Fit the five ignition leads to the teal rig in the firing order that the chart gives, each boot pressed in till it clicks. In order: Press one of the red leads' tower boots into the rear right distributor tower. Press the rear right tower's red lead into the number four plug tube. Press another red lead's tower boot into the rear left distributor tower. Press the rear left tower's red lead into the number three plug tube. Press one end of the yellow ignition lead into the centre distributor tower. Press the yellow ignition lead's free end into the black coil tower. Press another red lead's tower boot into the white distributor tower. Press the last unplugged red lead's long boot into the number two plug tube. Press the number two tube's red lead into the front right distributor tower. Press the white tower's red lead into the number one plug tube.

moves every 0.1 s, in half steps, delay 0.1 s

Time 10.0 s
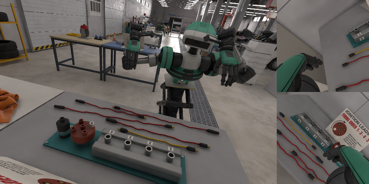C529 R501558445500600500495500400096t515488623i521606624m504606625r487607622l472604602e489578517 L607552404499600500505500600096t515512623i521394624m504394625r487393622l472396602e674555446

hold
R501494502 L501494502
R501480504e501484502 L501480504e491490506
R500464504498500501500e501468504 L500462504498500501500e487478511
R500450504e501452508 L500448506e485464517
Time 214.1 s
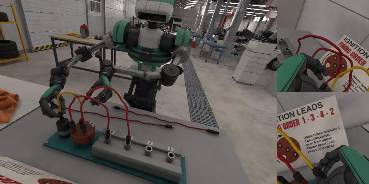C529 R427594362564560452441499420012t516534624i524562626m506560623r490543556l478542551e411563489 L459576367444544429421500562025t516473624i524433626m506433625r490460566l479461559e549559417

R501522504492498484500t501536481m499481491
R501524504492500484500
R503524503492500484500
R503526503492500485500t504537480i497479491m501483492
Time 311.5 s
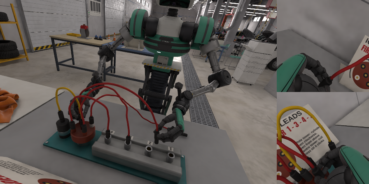C529 R447600367536545418409499459012t518535623i525562625m508560625r490543556l478542551e449560497 L530591342416545468465500594011t514466624i522440625m507440624r490457556l478458551e629562429

R494488510t500499500i500501500m501501500
R489480523t501499500i500502500m501502500
R485468539502498501500t501499500i500502500m500503500
R482456550507494504500t500496500i500503500m500505500r500499502l500499501
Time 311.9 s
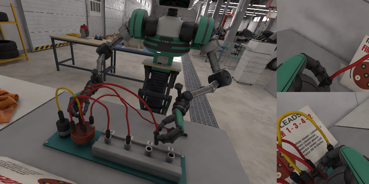C529 R446597370536545418409500460016t518532623i525564626m508562625r490543556l478542551e446557499 L529591342416545468465500594011t514466624i522440625m507440624r490457556l478458551e629562429

R481444554512492507500t498495501i499502500m499504500r500497503l501498505
R484434558519488510500t497496501r500498506l500499504
R485426562523484511500m498501501r500499504l501498504
R486422566524482512500l500499504
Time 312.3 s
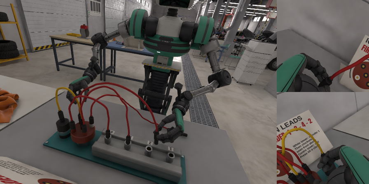C529 R443585381538555426411499454024t516527624i524566626m507566625r490540560l478540555e435541508 L529591342416545468465500594011t514466624i522440625m507440624r490457556l478458551e629562430

R486422566524482514500t499500500m499500500r500500502l501499504
R487426563524482514500r500500502
R488432557522484513500r500500502
R491448544517488510500r500500502l500500501
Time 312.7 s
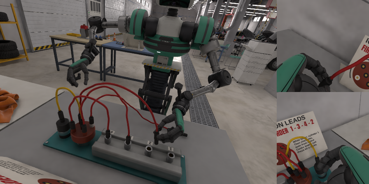C529 R440570395540570441417499444025t515527624i524567626m506567625r490540563l479539559e428515516 L529591342416545468465500594011t514466624i522440625m507440624r490457556l478458551e629562430

R495466528510492506500r500500502
R497482513505496503500r500500502
R499494504
hold
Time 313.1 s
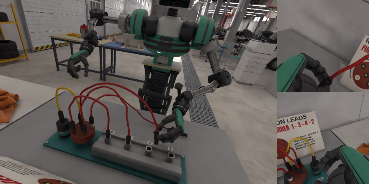C529 R439564400539575447420500441025t515527624i524567626m506567625r490540566l479539560e428504521 L529591342416545468465500594011t514466624i522440625m507440624r490457556l478458551e629562430

hold
L493506498502500493500
L485512498505500488500
L479516497505500486500t503466484i498518493m499513494
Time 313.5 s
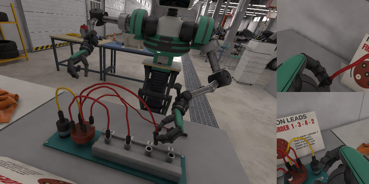C529 R439564400539575447420500440025t515527624i524567626m506567625r490540566l479539560e428504521 L528592342418548469465500594011t514466624i522440625m507440624r490457556l478458551e628561429

L478518495505500488500
L483514496504500493500
L489508497
L493508498t504468485i498517493
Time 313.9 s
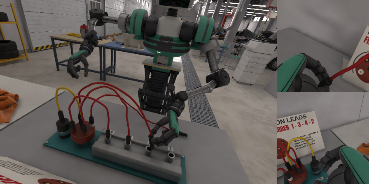C529 R439565400539575447420500440025t515527624i524567626m506567625r490540566l479539560e428504521 L525596341421554470465500594011t513466623i523440625m508439624r490457556l478458551e623561426

L491506496t505469485i498516493m498513494
L489506497t505470486
L488506495
L490506494t505469486m498514494
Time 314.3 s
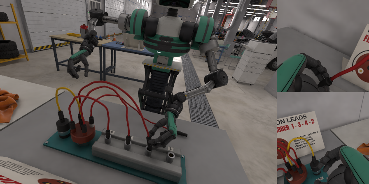C529 R439564400539575447420500440025t515527624i524567626m506567625r490540566l479539560e428504521 L523597340421554471465500594011t513466623i524440625m508439624r490457556l478458551e621561426

L493508496t506468485i496516493
L493508498t506467484i496517493m498515494
L494508500
Lt505466483i498518492
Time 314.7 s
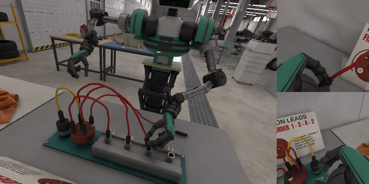C529 R439564400539575447420500440025t515527624i524567626m506567625r490540566l479539560e428504521 L521598340421554470465500594011t514466623i522440625m508439624r490457556l478458551e619562425

L500500498
hold
L502500500
L504504501497500503500
